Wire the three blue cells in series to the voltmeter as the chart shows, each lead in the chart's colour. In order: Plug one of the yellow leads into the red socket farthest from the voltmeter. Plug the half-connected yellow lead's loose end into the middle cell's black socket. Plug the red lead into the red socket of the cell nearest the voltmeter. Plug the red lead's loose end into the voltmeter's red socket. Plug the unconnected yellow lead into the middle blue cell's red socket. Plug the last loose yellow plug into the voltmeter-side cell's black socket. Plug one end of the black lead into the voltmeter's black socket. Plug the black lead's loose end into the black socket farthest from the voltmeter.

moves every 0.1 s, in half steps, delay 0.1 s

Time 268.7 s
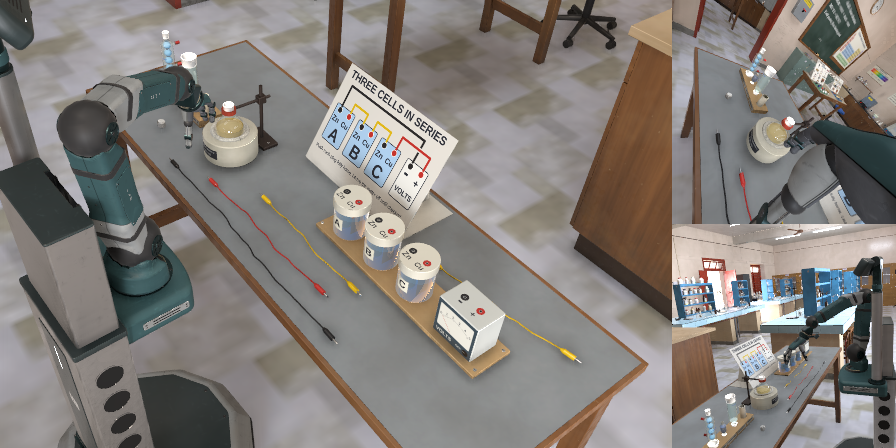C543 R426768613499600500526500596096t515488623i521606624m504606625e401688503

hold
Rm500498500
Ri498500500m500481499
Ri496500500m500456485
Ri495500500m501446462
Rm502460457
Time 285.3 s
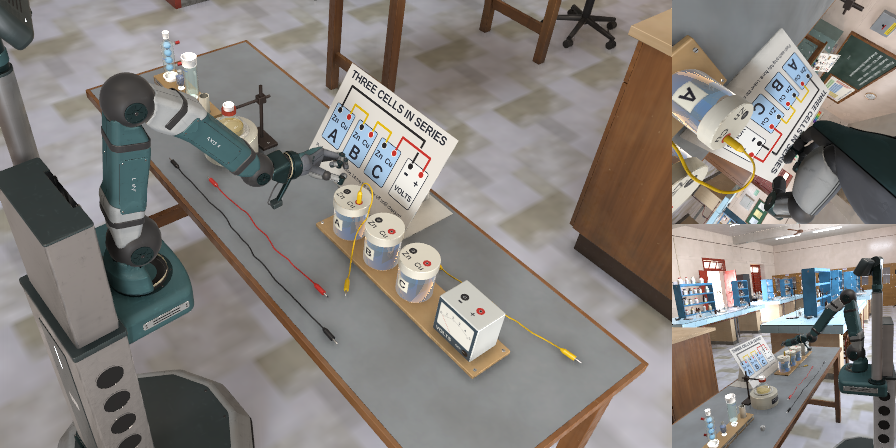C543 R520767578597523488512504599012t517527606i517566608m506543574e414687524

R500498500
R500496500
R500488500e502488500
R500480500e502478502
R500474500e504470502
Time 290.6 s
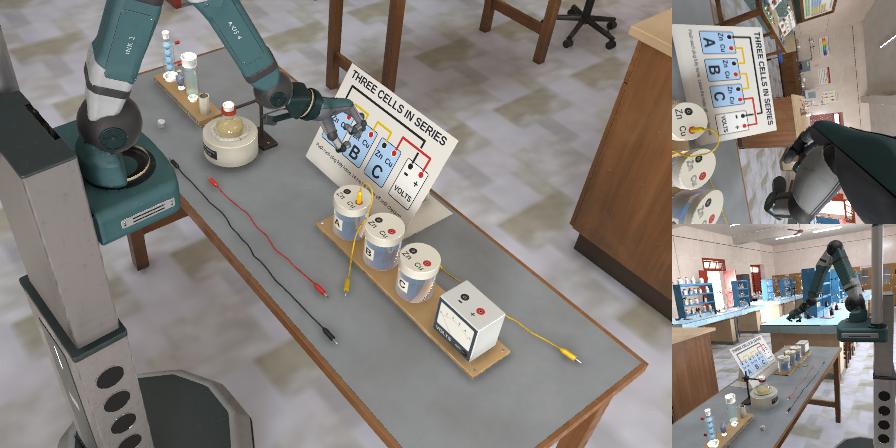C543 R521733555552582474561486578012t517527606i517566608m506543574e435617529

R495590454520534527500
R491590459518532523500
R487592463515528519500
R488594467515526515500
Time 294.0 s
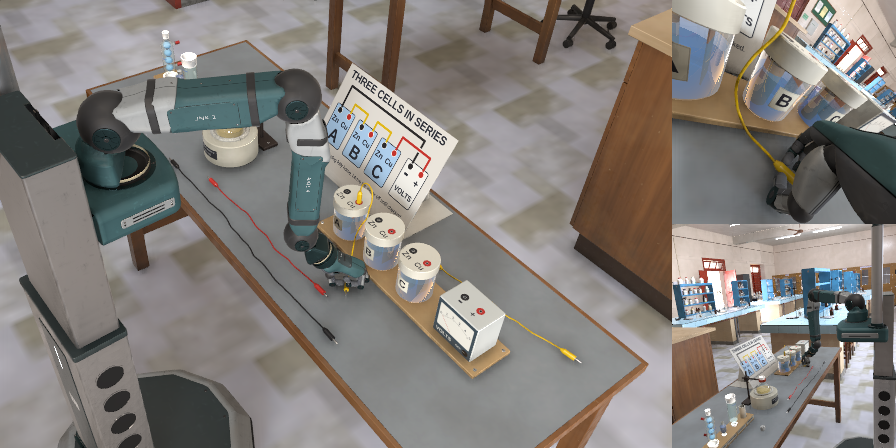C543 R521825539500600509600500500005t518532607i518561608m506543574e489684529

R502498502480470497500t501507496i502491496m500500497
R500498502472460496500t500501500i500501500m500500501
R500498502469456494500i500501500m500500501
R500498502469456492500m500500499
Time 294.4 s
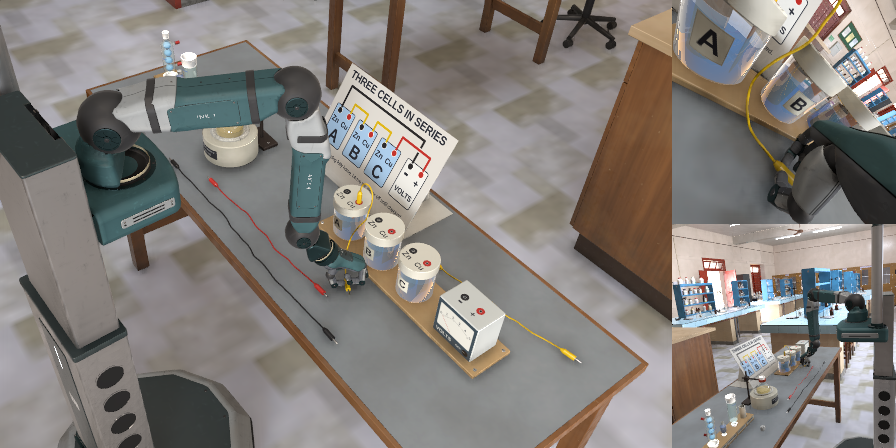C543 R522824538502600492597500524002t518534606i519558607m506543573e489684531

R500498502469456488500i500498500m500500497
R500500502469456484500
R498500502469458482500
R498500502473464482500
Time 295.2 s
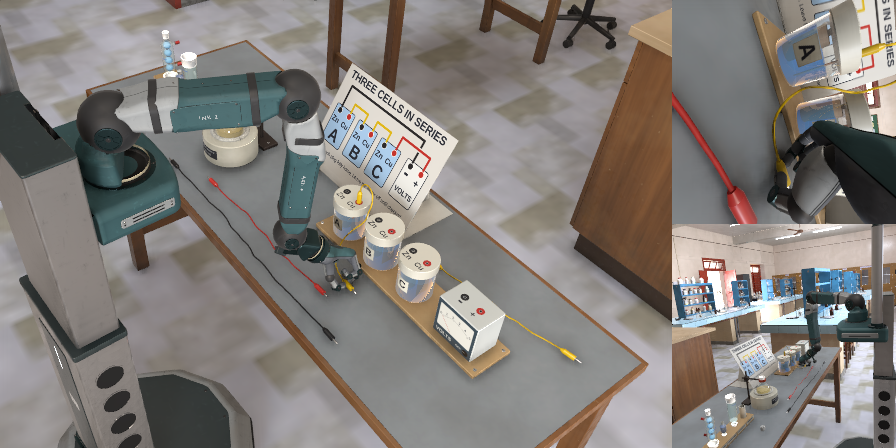C543 R523824538535587464572500569002t518533606i519557607m507543571e489688534

Rt501507497
Rt501506497m500500497
Rt501507497i501493497m500500497
R500500500t501509496i501492496m500500497
Rt501510495i502491495m500500497
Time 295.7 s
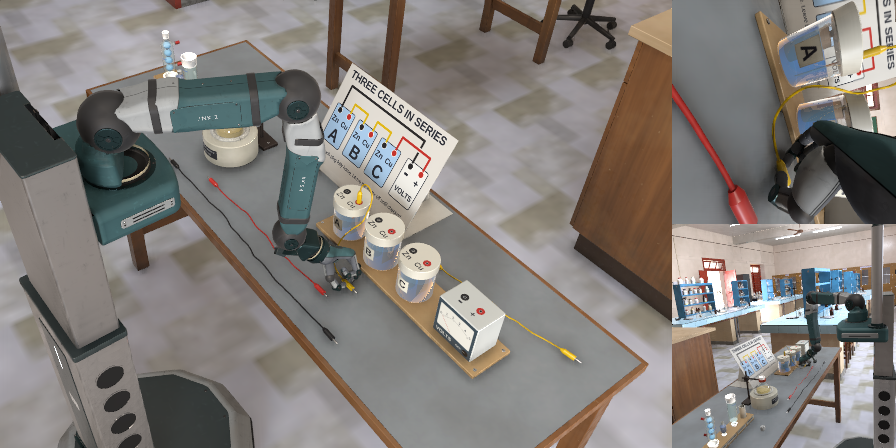C543 R523824538535586464572500570001t518534606i519557607m507543568e489688535

Rt501511494i502490494m500500497
Rt501512494i502489494m500501498
R500498500
R500494500t502513494m500501499
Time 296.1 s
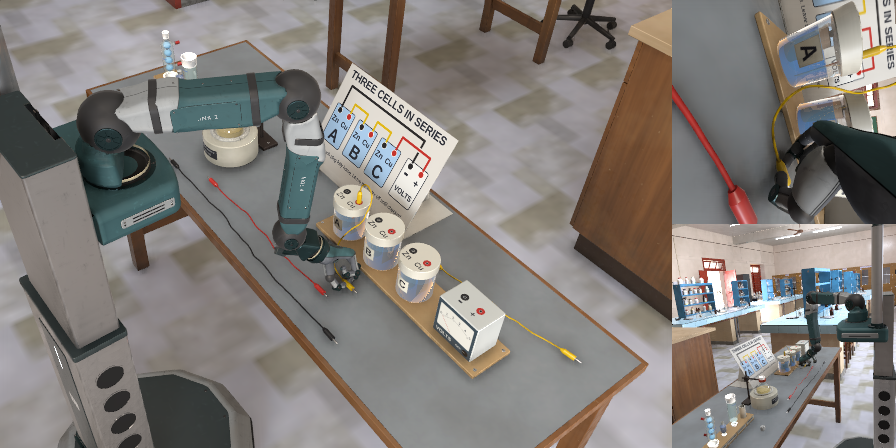C543 R523824538535587464572500570001t517534606i519557607m507544564e489688535

R502490500t502513493i503488493
R500480500
R500470500
R500462500t502514492
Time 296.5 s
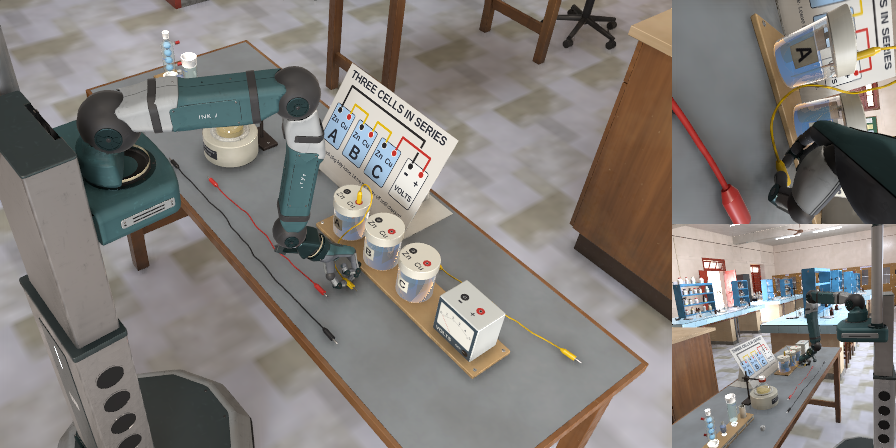C543 R523821538535587464572500570001t518534607i518557607m507545563e489685535

R500460500
R500474498
hold
hold
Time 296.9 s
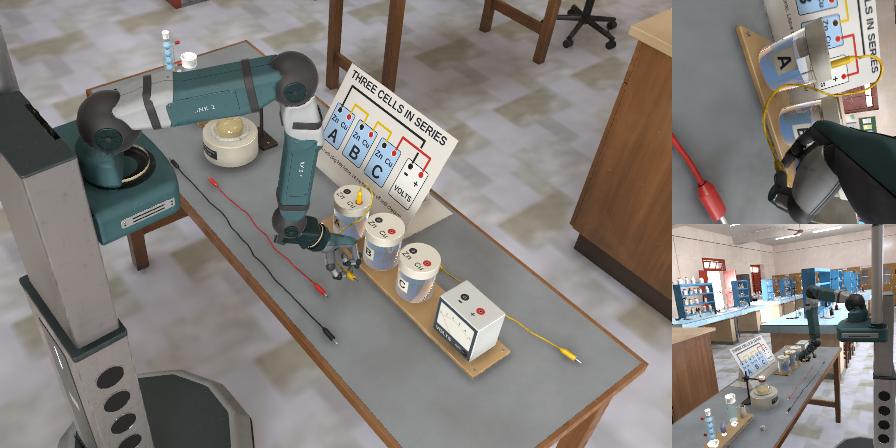C543 R523814538535587464572500570001t518534607i519556607m507545563e487678534

hold
R500500500
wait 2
R496480494508508499500
R489458489518518497500
R483436483528530496500
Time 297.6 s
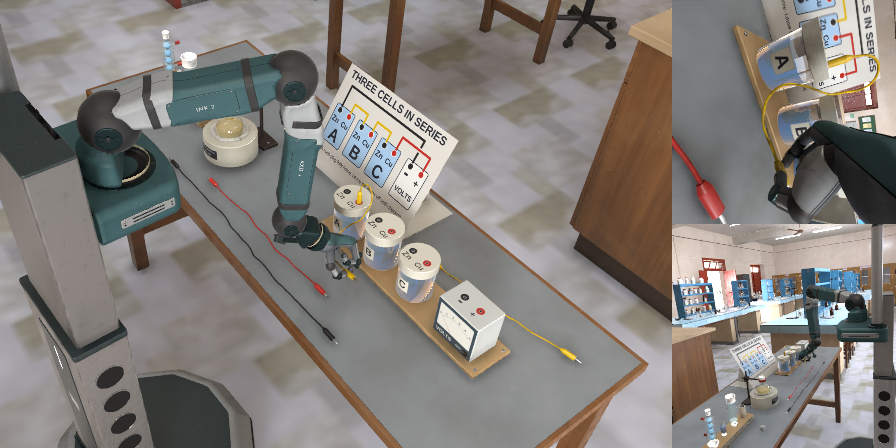C543 R522812537534587465574498568001t518534607i519556607m507545563e487677534

R480422479536538495500
R480416479540540493500
R485416481541540491500
R491422489543540491500
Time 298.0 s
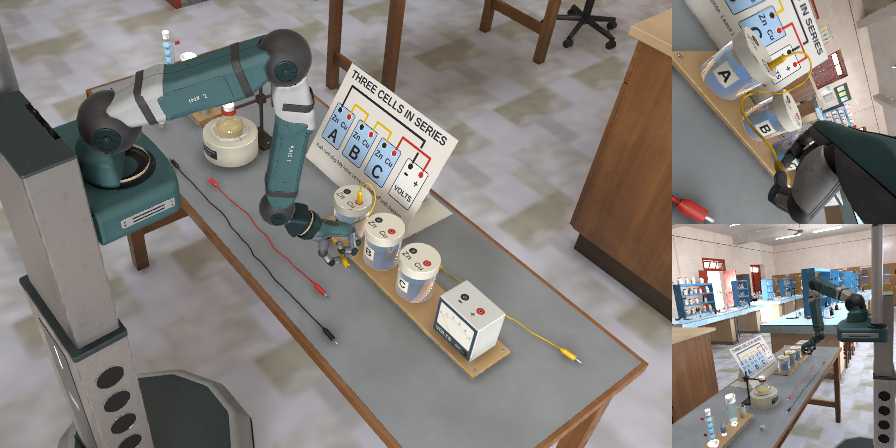C543 R518796534530593480588481544001t518534607i519556607m507545563e483663529

R498430494547538490500
R508440503549536490500
R519450515549532490500
R534468532551526490500
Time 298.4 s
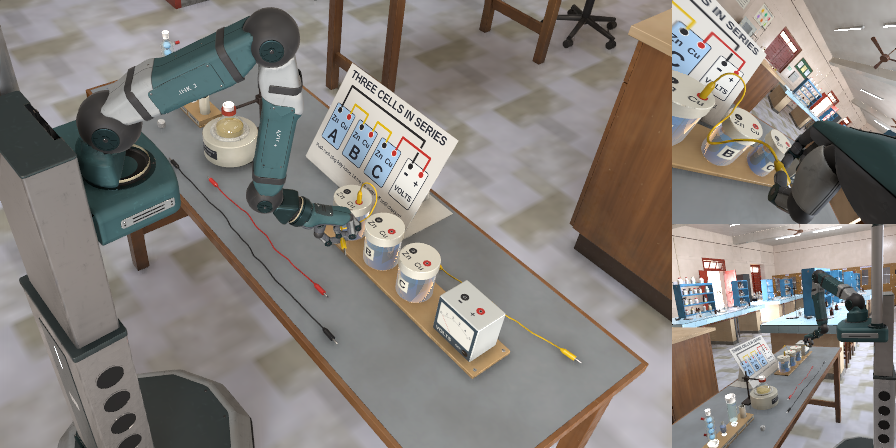C543 R517782534533594501594467512001t518534607i519556607m507545563e478653526

R552486548553522490500
R565506561551516490500
R569520567552514492500
R565522565554514494500
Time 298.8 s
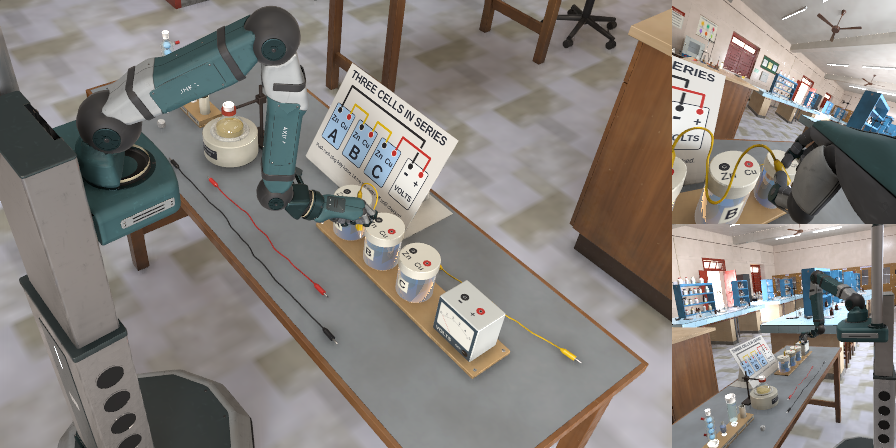C543 R529777545542584534590464477001t518534607i519556607m507545563e480656530

R555518560558514494500
R538510547558516496500
R523506534558516498500
R508500521558516498500
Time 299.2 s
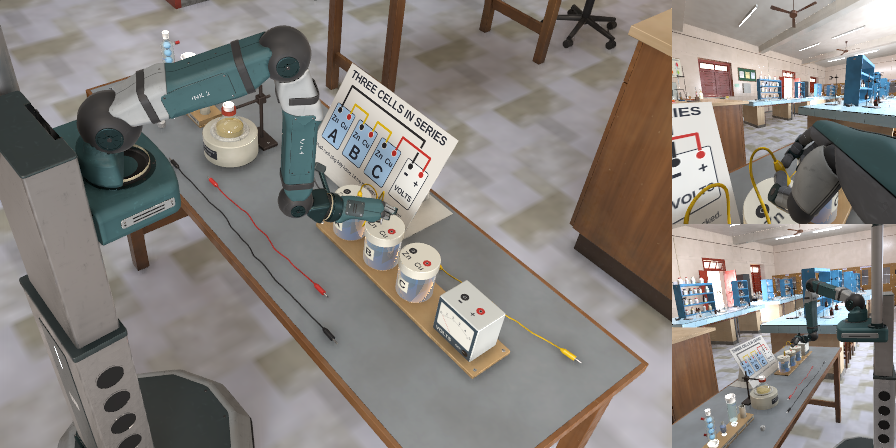C543 R541780559550562560586476454001t518534607i519556607m507545563e484668537

R497498514558514500500
R493500511552512500500
R492504507544510499500
R494518504528506500500
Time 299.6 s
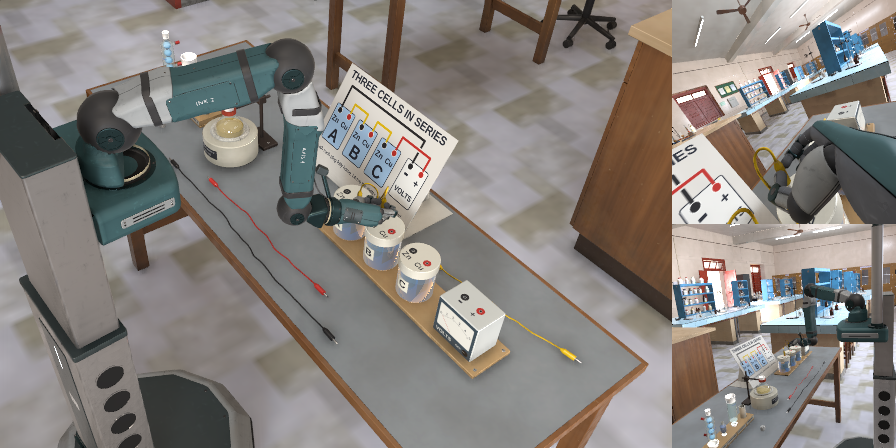C543 R541779564557534575580499440001t518534607i519556607m507545563e486676540

R498528502514502501500
R500520500
hold
hold
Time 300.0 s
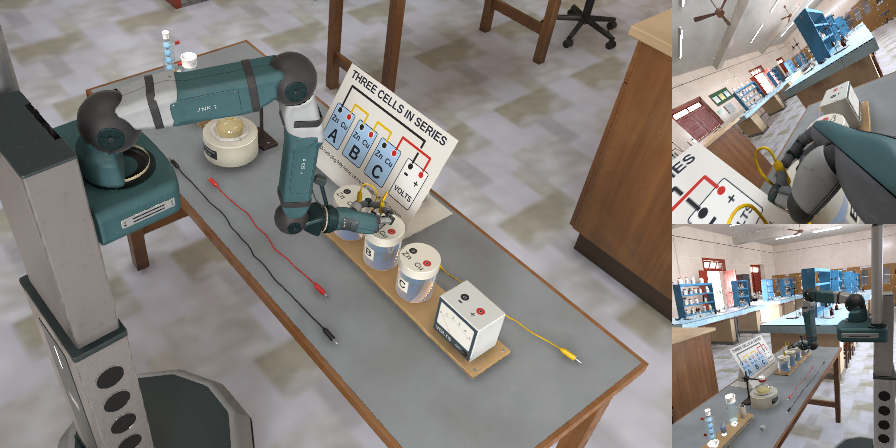C543 R541782564559523578578508438001t518534607i519556607m507545563e487683541

hold
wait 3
R498498502488498501500
R498496504476494502500
R496496506472492502500
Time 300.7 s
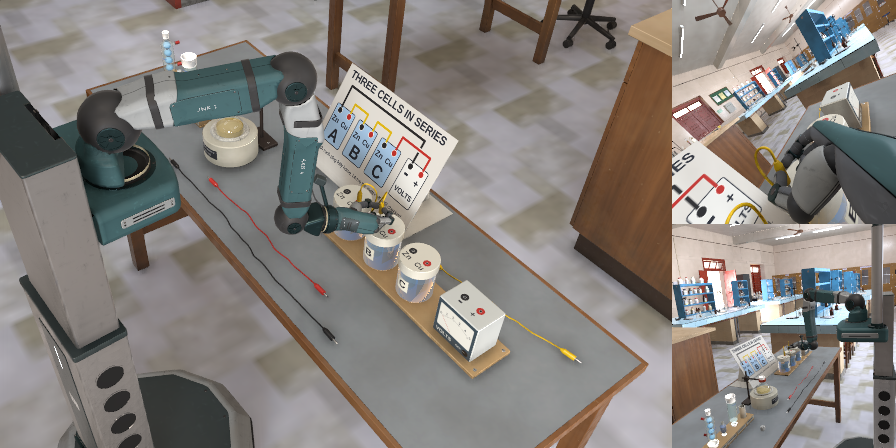C543 R540782564558526577579506439001t518534607i519556607m507545563e487682541

R496500506472492502500
R498508504482494501500
R500516500
R500518500
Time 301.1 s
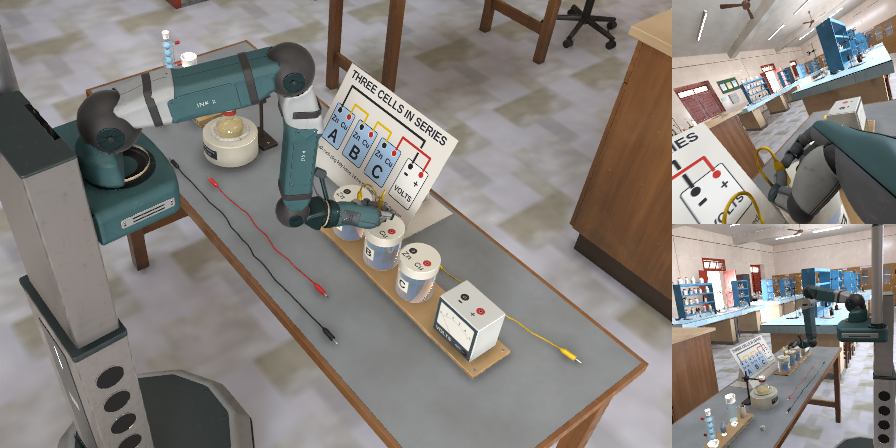C543 R540783565554540574582496443001t518534607i519556607m507545563e486678541

R500514500
hold
hold
hold
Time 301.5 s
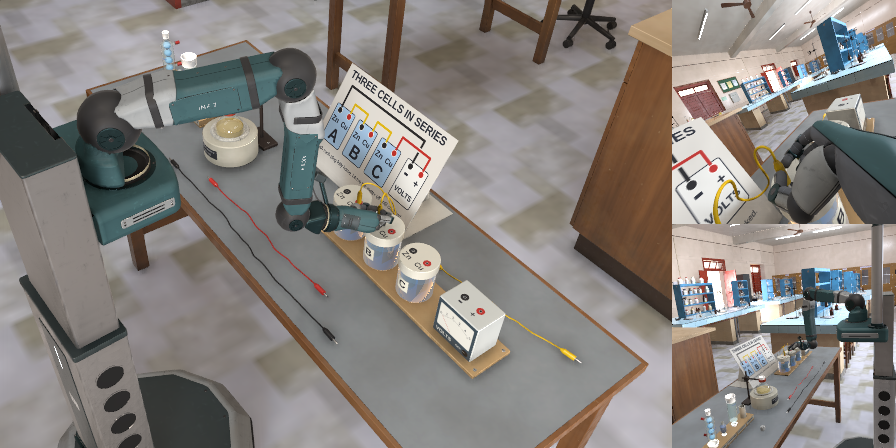C543 R540786565554540574582496443001t518534607i519556607m507545563e486681541

hold
hold
hold
R500504500t502519488i504483488
R500508500t502521487i504481487
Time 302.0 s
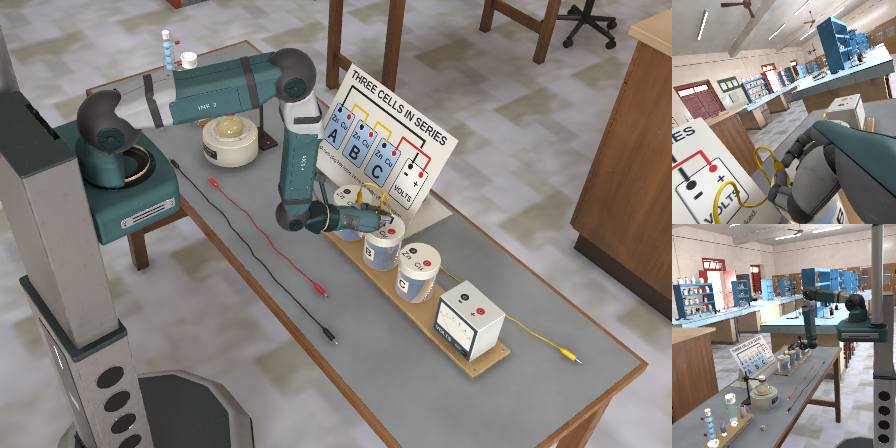C543 R540786565554540574582496443001t518534607i519556607m507545563e486681541

R500514500t502522486
R500518500
R500522500
R500528500t502522485
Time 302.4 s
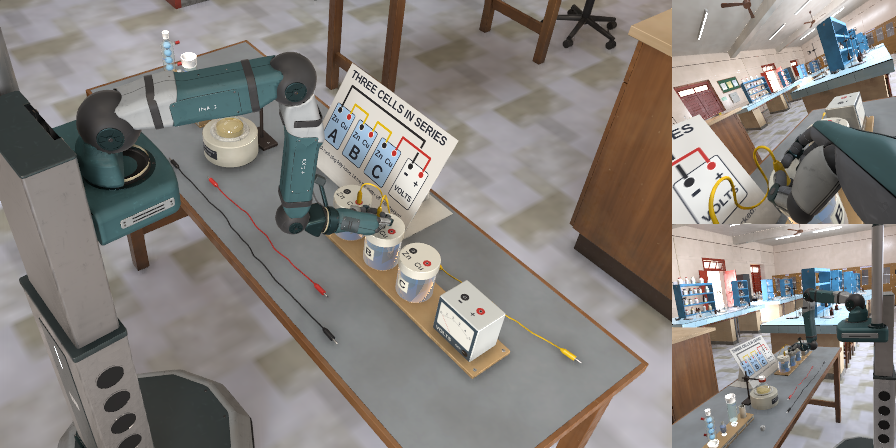C543 R540788565554540574582496443001t519534607i519556607m507545563e487683541

R500524500
hold
hold
hold
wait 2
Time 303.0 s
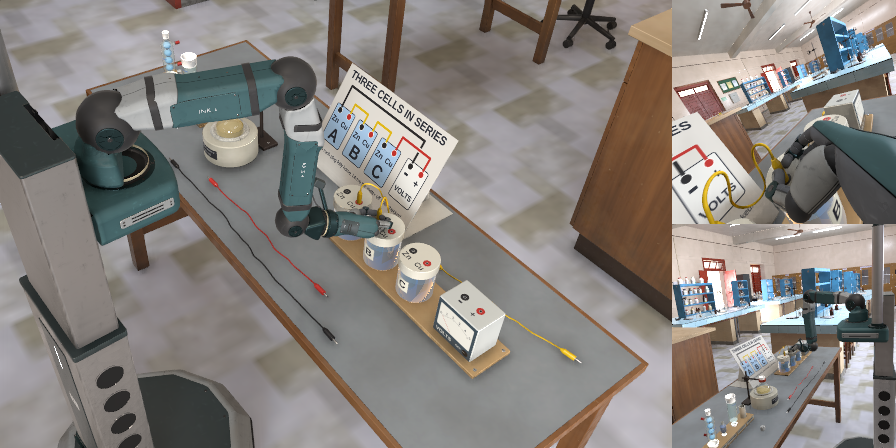C543 R540790565554540574582496443001t522535607i519556607m507545563e487685541

hold
R502510502t499512494i502489494
R502506502t500499500i500499500
R500502502t500498500i500502500
R500498500t500495501i499504500
R494490496t499492500i499510500m500499503
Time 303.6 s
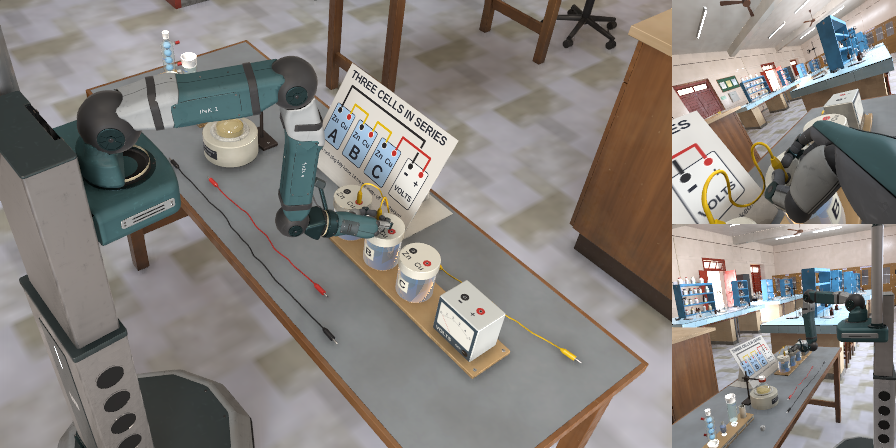C543 R539790565553541574582496443003t522533607i519557607m507545563e487685541

R485482491500502498500t498494501i499509500m500499506
R473470482t497498499i499505500m500500506
R464456479502504500500t497500499m500500506
R473434484m500500505
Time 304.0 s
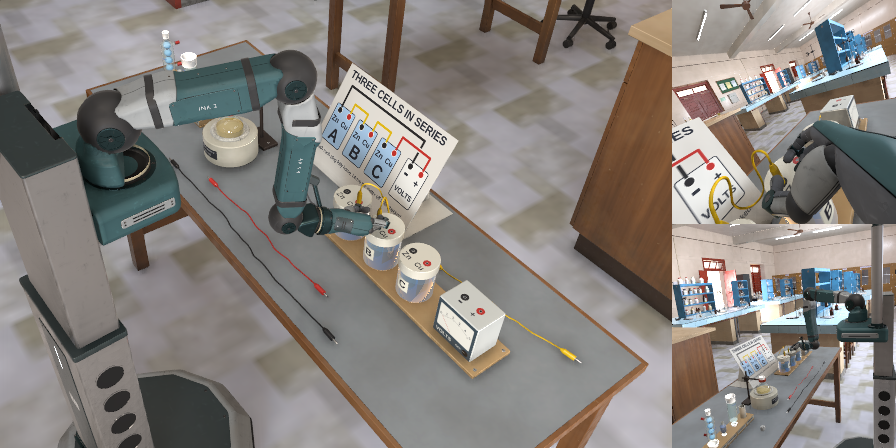C543 R535785562555540573581496442013t519527607i518566607m507544569e487681540

R487420493t499500500m500500504
R496428498
R498450500
R500476502
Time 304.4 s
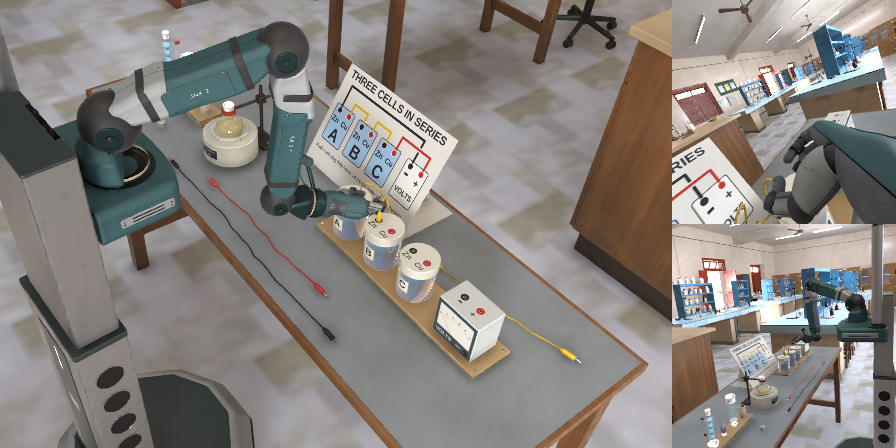C543 R532770560555540573581496441013t518528606i517566607m507544573e483666538

R502492502
R500500502498500500500
hold
R500500500500500500500
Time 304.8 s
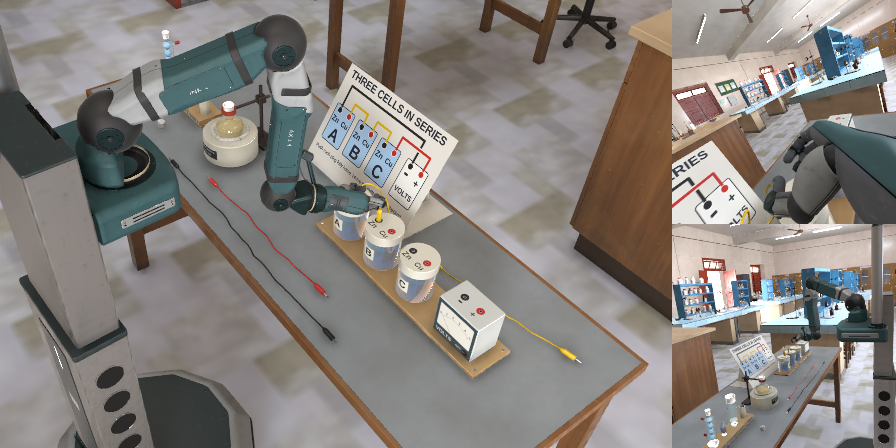C543 R532768560555540573581496441013t518528606i517566607m507544574e481663538

hold
B500500497
B499500490
B498500483
B497500476
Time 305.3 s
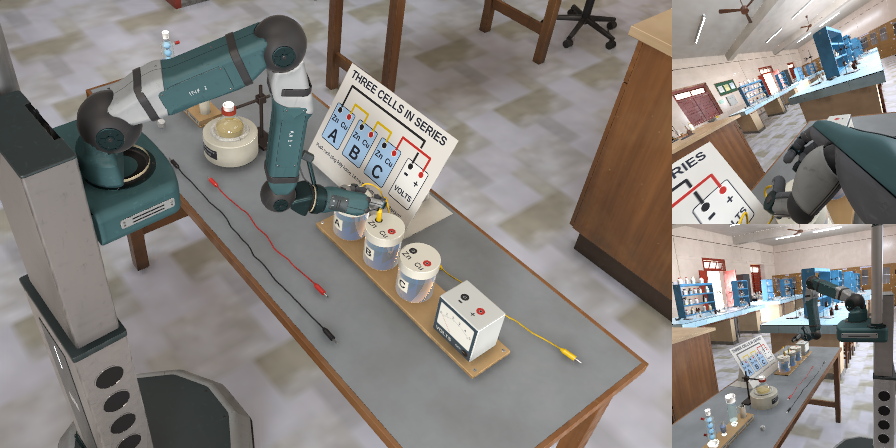C543 R533768559556540572580496440013t518528606i517566607m507544574e482663537

R500500498 B497500470
B496500463
B495500457
R500500498 B495500452
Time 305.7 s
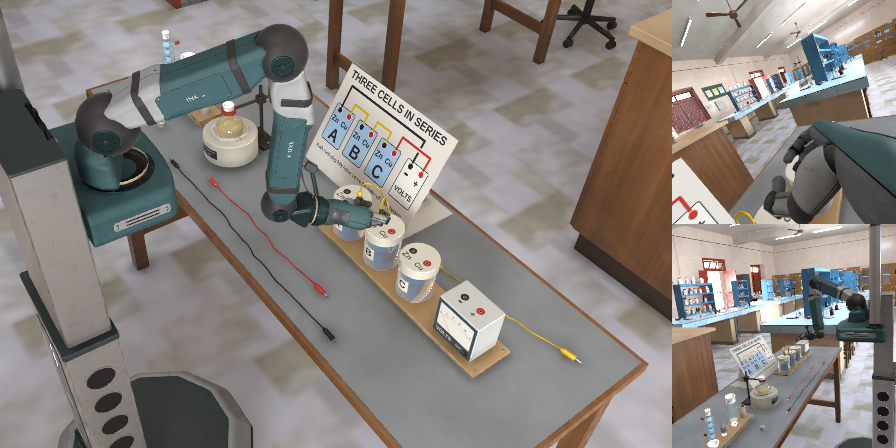C543 R536768545562540567574496433013t518528606i517566607m507544574e483663528

B494500447
B493500441
B493500436
B493501432
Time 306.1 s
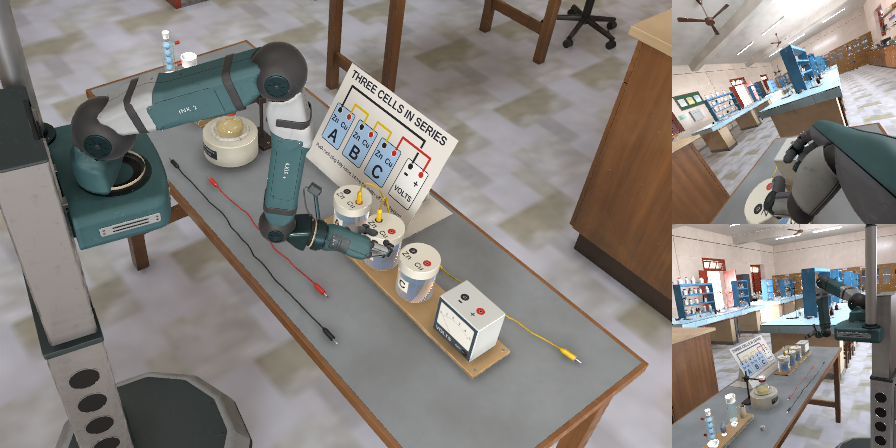C543 R537768520572540556563496422013t518528606i517566607m507544574e482663512

R500500498 B492501428
B492501425
B491501422
R500500500500500500500 B491501420
